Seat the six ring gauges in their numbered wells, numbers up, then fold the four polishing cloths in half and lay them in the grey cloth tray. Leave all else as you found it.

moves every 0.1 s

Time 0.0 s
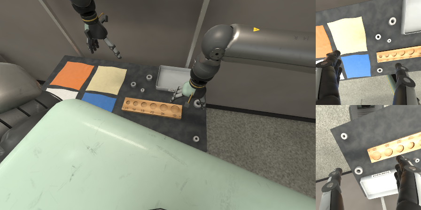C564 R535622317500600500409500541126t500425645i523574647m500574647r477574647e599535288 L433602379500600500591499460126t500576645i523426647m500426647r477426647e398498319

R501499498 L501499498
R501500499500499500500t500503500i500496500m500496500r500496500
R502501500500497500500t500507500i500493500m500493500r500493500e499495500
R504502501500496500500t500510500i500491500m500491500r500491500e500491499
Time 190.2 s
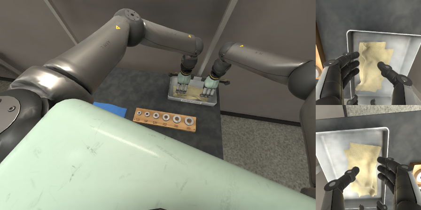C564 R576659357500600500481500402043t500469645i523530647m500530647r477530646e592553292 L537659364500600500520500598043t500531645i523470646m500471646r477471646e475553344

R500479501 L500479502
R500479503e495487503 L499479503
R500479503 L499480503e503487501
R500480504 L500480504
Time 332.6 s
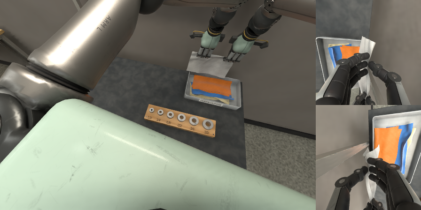C564 R595609377506597525477526406000t500490644i523506646m500508646r477507645e596520286 L560609384506597525524474594000t500509644i523494645m500491646r477494645e489524334

B503478490
B502485493
B501492497
hold
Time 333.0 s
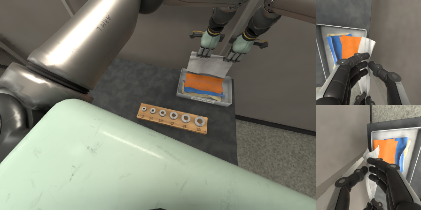C564 R595609377506597525477526406000t500490644i523506646m500508646r477507645e596520286 L560609385506597525524474594000t500509644i523494645m500491646r477494645e489524334

hold
hold
hold
hold
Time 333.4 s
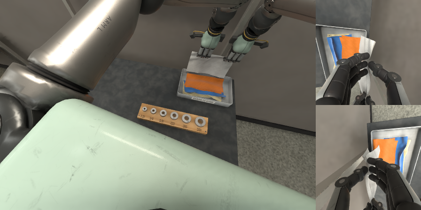C564 R596609377507597525477526406000t500490644i523506646m500508646r477507645e597520285 L561609384506597525524474594000t500509644i523494645m500491646r477494645e491524333

R500499498
hold
hold
hold
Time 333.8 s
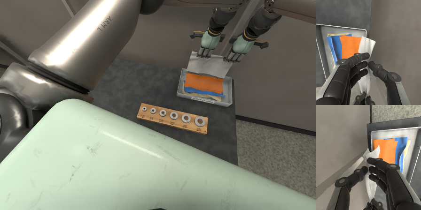C564 R595609377506597525477526406000t500490644i523506646m500508646r477507645e597520285 L560609384506597525524474594000t500509644i523494645m500491646r477494645e490524333

hold
R499499499
hold
hold
hold
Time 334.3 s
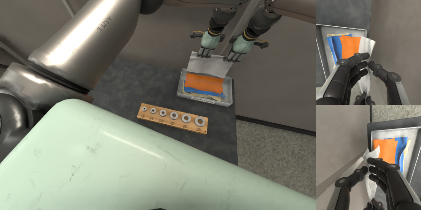C564 R595609377506597525477526406000t500490644i523506646m500508646r477507645e597520285 L560609384506597525524474594000t500509644i523494645m500491646r477494645e490524333

hold
hold
hold
hold
hold
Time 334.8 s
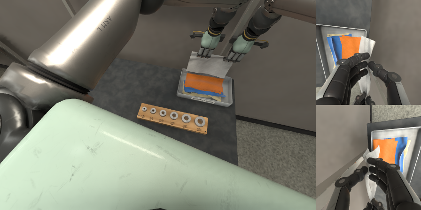C564 R595609377506597525477526406000t500490644i523506646m500508646r477507645e597520285 L560609384506597525524474594000t500509644i523494645m500491646r477494645e490524333

hold
hold
R500503498500501500500 L499502497500501500500
R501506497500502500500 L500506496
R502509496 L501510495500501500500
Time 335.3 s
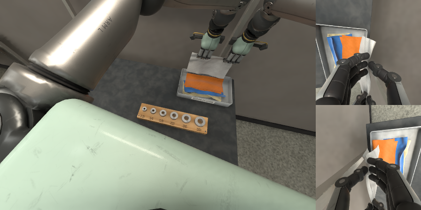C564 R596611377507597525475526407000t500490644i523506646m500508646r477507645e597521286 L561611384507597525525474593000t500509644i523494645m500491646r477494645e490525333

R502512496 L502512494
R502514495 L501513494
R502514495 L501514495
R500514496 L500515496
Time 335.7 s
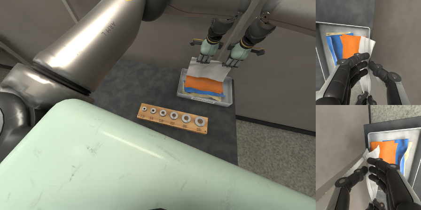C564 R597618375507597525475526407000t500490644i523506646m500508646r477507645e599524285 L562618382507597525525474593000t500509644i523494645m500491646r477494645e491528334

R498514497 L498514496
R498513495 L497512495
R497511493 L497511494
R497509491 L497510492
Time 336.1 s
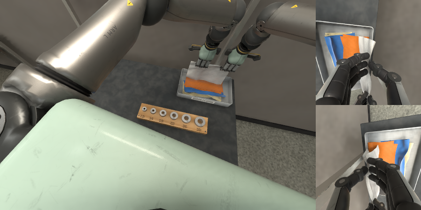C564 R597623373507597525475526407000t500490644i523506646m500508646r477507645e601527285 L561623380506597525525474593000t500509644i523494645m500491646r477494645e491531335

R497508489 L497508491
R497507489 L497507492
R496507490 L497507494
R497508491 L497509495
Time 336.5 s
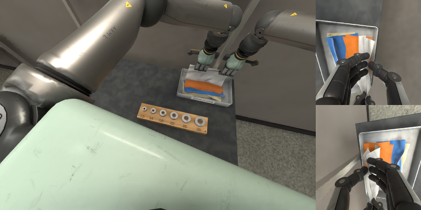C564 R596627369507597525475526407000t500490644i523506646m500508646r477507645e604528283 L561627377507597525525474593000t500509644i523494645m500491646r477494645e490532336

R497509493 L498509497
R498510495 L498509498
R499508497 L499508498
R499504498 L499505499
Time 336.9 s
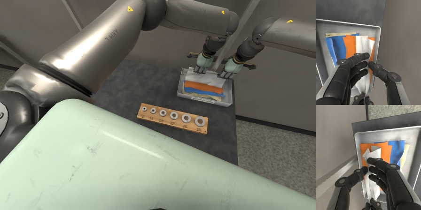C564 R595631368507597525475526407000t500490644i523506646m500508646r477507645e605530282 L561631376506597525525474593000t500509644i523494645m500491646r477494645e490535336

hold
L498499499
hold
hold
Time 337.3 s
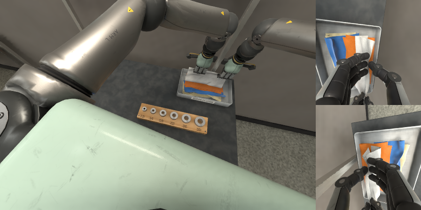C564 R595632368507597525475526407000t500490644i523506646m500508646r477507645e605531283 L561632377507597525525474593000t500509644i523494645m500491646r477494645e490535336

hold
hold
hold
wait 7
R498502498 L498502498
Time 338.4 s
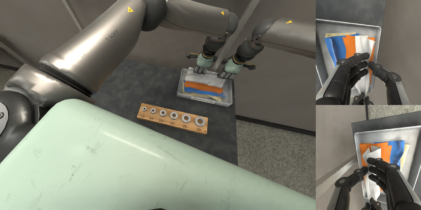C564 R595632368507597525475526407000t500490644i523506646m500508646r477507645e605531283 L561632377507597525525474593000t500509644i523494645m500491646r477494645e490535336

R498505497 L498505497
R498509494 L497509494
R497511491 L497511491
R497511488 L496511487
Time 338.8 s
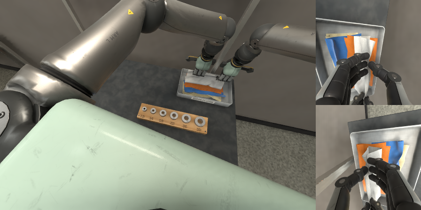C564 R595636366507597525475526407000t500491644i523506646m500508646r477507645e607533282 L560635374507597525525474593000t500509644i523494645m500491646r477494645e489537337

R496511485 L495511485
R495511484 L494512484
R495512484 L494512484
R494512484 L495512483
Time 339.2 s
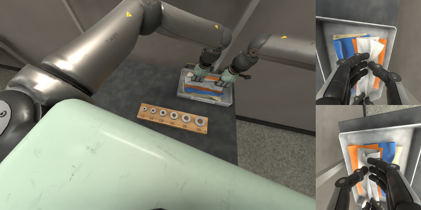C564 R593641359507597525475526407000t500491644i523506646m500508646r477507645e610535280 L558641368506597525525474593000t500509644i523494645m500491646r477494645e487540338

R495512484 L495512484
R496511484 L495512484
R495511485e507513495 L495511484
R496509487 L496509486
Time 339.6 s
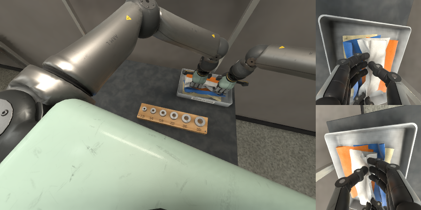C564 R591647353507597525475526407000t500491644i523506646m500508646r477507645e613538277 L556647361507597525525474593000t500509644i523494645m500491646r477494645e486542339

R496508488 L496508488
R497506492 L496506491
R498504494 L497504495
L498501497
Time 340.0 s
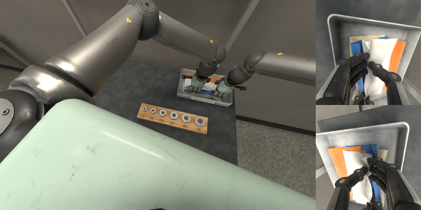C564 R590650349507597525475526407000t500491644i523506646m500508646r477507645e615540275 L555650358506597525525474593000t500509644i523494645m500491646r477494645e486544339

hold
hold
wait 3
L499499500
R498498500
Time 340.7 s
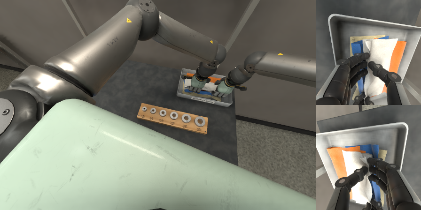C564 R590650349507597525475526407000t500491644i523506646m500508646r477507645e615540275 L555650358506597525525474593000t500509644i523494645m500491646r477494645e486544339

hold
L499499499
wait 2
R499500497 L498499498
R498500494 L498500496
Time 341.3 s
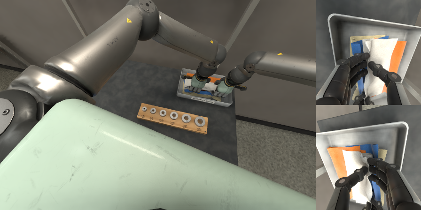C564 R590650349507597525475526407000t500491644i523506646m500508646r477507645e615540275 L555650357506597525525474593000t500509644i523494645m500491646r477494645e486544339

R498500492e500500500 L497501495e501499499
R498500492e502501498 L497501494
R498500493 L497500494
R498500494 L497501495
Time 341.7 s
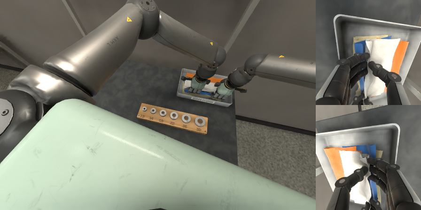C564 R590650346507597525475526407000t500491644i523506646m500508646r477507645e616540274 L555650355507597525525474593000t500509644i523494645m500491646r477494645e486543339

hold
hold
hold
R499498500t500495501i500506501m500505501r500506501 L499498500t500506500i500494501m500496501r500494501
R499497501t500490501i500510501m500510501r500509501 L499497501t500511500i500490501m500491501r500490501
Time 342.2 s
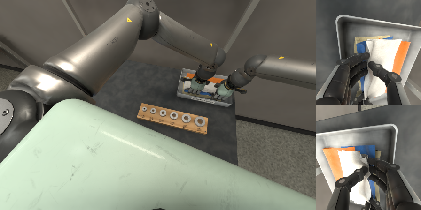C564 R590651345507597525475526407001t500490644i523507646m500509646r477508646e617540273 L555651355506597525525474593001t500509644i523493645m500491646r477493646e486543339

R499496502t500487501i500510501m500511501r500510501 L499496502t500513501i500490501m500489501r500490501
R499496502t500493500m500506500 L499495502t500507501m500494501
R499495501i500503500 L499495501
R499493500t500501500m500499500r500501500 L499494500m500501500
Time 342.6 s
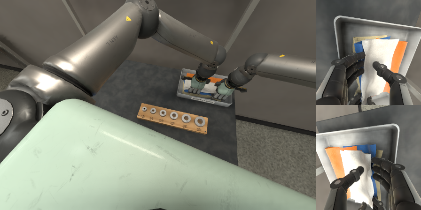C564 R590649346507597525475526407020t500480645i523517647m500518647r477517647e616539274 L555649356506597525525474593020t500519645i523483646m500482647r477483647e486542339

R500492500t500501500 L499492500t500499500
R500490500 L499490500
R499486499 L499486499
R499482500 L499482499
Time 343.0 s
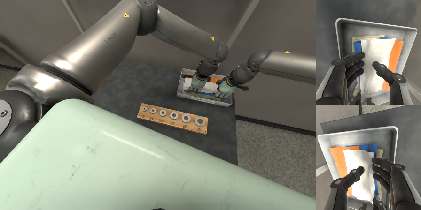C564 R590645347507597525475526407018t500481645i523517647m500517647r477517647e617537273 L555645356506597525525474593019t500519645i523483647m500483647r477483647e485540339

R500477500497500501500 L498477500497500500500
R501473499494500502500 L496473501494500501500
R502470499491500502500 L495470502491500502500
R503469499489500502500 L495470502489500503500
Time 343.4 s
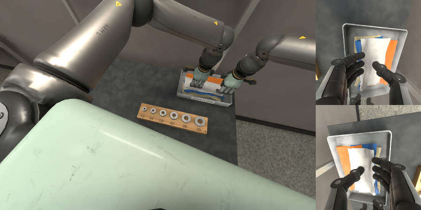C564 R591634346504598517474518405018t500481645i523517647m500517647r477517647e616531273 L554634357505598517525482595018t500519645i523483647m500483647r477483647e482534340

R503471500489500503500 L495472501489500503500
R504474500489500503500 L495474501490500503500
R502481499492500502500 L496480500492500502500e506490495
R501486499495500501500 L497486499495500501500e506491495
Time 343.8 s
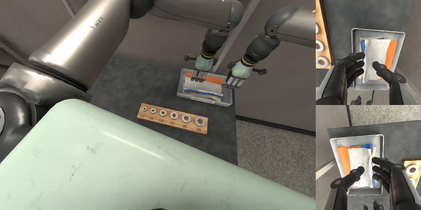C564 R592623346500600503474502403018t500481645i523517647m500517647r477517647e611525276 L552623357501600502526497597018t500519645i523483647m500483647r477483647e483528339

R500493498e492496506 L498493498497500501500
hold
hold
hold
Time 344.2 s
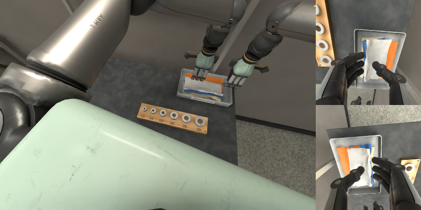C564 R593621346500600500474500403018t500481645i523517647m500517647r477517647e609524277 L552621357500600500526500597018t500519645i523483647m500483647r477483647e483527338

hold
hold
R497497496t500499500i500501500m500502500r500501500 L494497497t500502500i500499500m500499500r500499500
R495495491t500495500i500505500m500505500r500505500 L488495493t500505500i500495500m500495500r500495500e490493503
R493493486t500492500i500508500m500508500r500508500 L480493489t500508500i500492500m500492500r500492500e483485504
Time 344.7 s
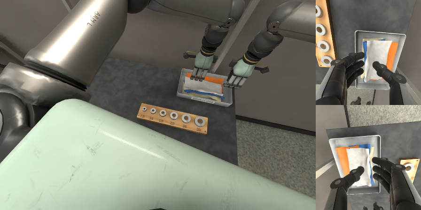C564 R592621344500600500474500403021t500480645i523518647m500519647r477518647e610523276 L550621355500600500526500597021t500520645i523482647m500481647r477481647e481525339

R491491482t500489500i500511500m500510500r500511500 L474492485t500511500i500489500m500489500r500490500e476486506
R489489478t500488500i500511500m500511500r500511500 L468490482t500512500i500488500m500489500r500489500
R487488476t500488500i500512500m500512500r500512500 L464489480500500500500t500512500i500488500m500488500r500488500
R486488474t500488500i500512500m500512500r500512500 L462488479t500512500i500488500m500488500r500488500
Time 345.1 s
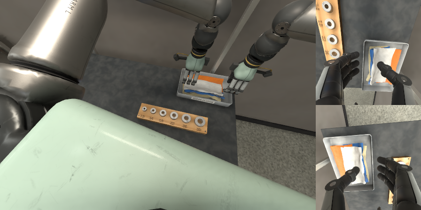C564 R588617336500600501474501403045t500468645i523531647m500531647r477531647e615520270 L537617349500600500526500597046t500532645i523468647m500469647r477469647e467519343

R487488474t500488500i500512500m500512500r500512500 L462487478t500512500i500488500m500488500r500488500e465489504
R487488474t500487500i500512500m500512500r500512500e504489489 L463487478t500513500i500488500m500488500r500488500e468481498
R487488473499500500500t500487500i500512500m500512500r500512500e500482489 L462488479t500513500i500489500m500488500r500488500e469481496
R487487473t500487500i500512500m500512500r500512500e501484489 L462488478t500513500i500489500m500488500r500488500e467487497
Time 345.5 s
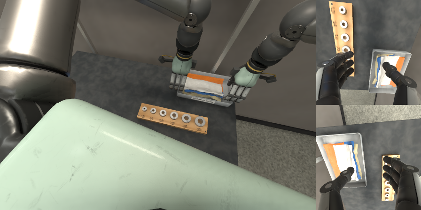C564 R582611324500600501474501403074t500454646i523546647m500545647r477546647e618514264 L521611340500600501526499597074t500546645i523454647m500454647r477455647e451512343

R487487474t500487500i500511500m500512500r500511500e504490489 L462488478t500513500i500489500m500489500r500488500
R488489475t500487499i500511499m500511499r500511499e505494489 L464488479t500513500i500488500m500489500r500489500
R489490476t500487499i500511499m500511499r500511499 L466489481t500513499i500488499m500489499r500489499
R490491479t500488500i500512500m500511500r500512500 L471491483t500512499i500488499m500489499r500489499
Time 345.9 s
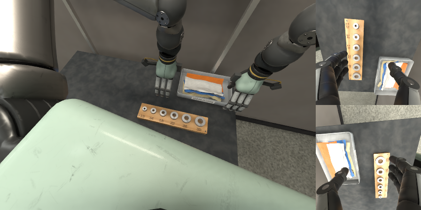C564 R577607314500600500474500403102t500440645i523559647m500559647r477559646e620511258 L505607331500600501526499597102t500561646i523440647m500441647r477441647e436509341

R492491483t500487500i500512500m500509501r500512500 L476492486t500513500i500489500m500489500r500490500
R494494487t500488500i500507501m500507501r500510500 L482494489t500512500i500494501r500489500
R496496491t500493500i500506500m500507500r500506500 L488496493i500494500m500493500r500494500
R498498495t500496499 L494498496i500496500r500496500
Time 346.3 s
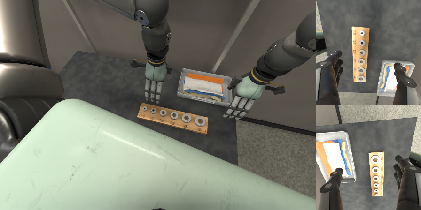C564 R574604308500600500474500403126t500426645i523572647m500571647r477573646e621510256 L497604327500600500526500597126t500575645i523429647m500428647r477427647e428508340

R499499498 Lr500499500
Rt500499500
Rt500499500
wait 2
L500499499
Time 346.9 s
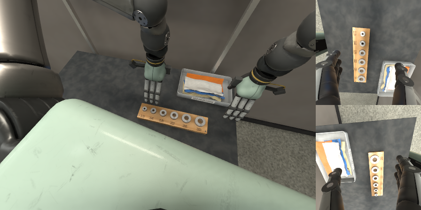C564 R574604308500600500474500403126t500424645i523574647m500574647r477574646e621510256 L496604326500600500526500597126t500576645i523426647m500426647r477426646e428508340

hold
L501499499
R500500499
hold
hold
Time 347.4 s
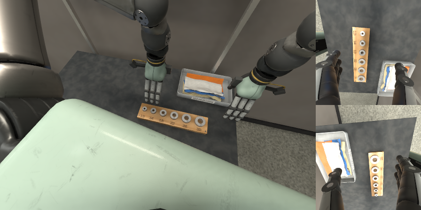C564 R574604308500600500474500403126t500424645i523574647m500574647r477574646e621510256 L497604326500600500526500597126t500576645i523426647m500426647r477426646e428508340

hold
hold
hold
hold
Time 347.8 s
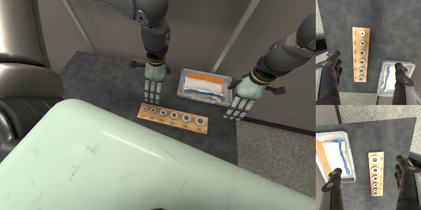C564 R574604308500600500474500403126t500424645i523574647m500574647r477574646e621510256 L497604326500600500526500597126t500576645i523426647m500426647r477426646e428508340

hold
hold
hold
hold
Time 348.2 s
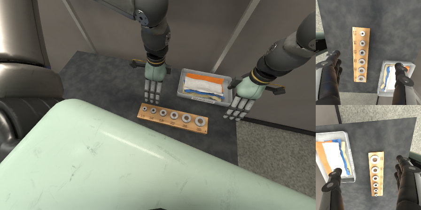C564 R574604308500600500474500403126t500424645i523574647m500574647r477574646e621510256 L497604326500600500526500597126t500576645i523426647m500426647r477426646e428508340

done
